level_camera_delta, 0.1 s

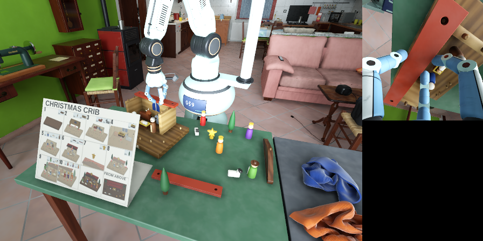R -108 403 818, 5 99 10, -56 11 -82, 41, tips 0 -38 147, 20 15 144, -17 15 145. Base. Camera 559, 0 54 84, 100 0 0

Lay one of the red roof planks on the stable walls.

R500500500500500500517t500494499i511504501m485506501 B500500500
